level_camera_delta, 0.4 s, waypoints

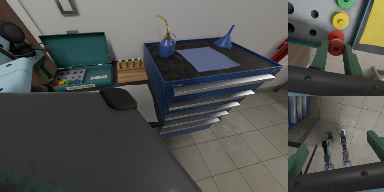R 367 45 39, 1 100 1, 58 0 -81, 110. L -501 315 405, 0 100 1, 19 1 -98, 28. Base. Head 54 49. Camera 391, 0 75 66, 100 0 0

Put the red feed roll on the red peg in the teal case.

R500501500500500500500 L499510499500500500495 B500500500
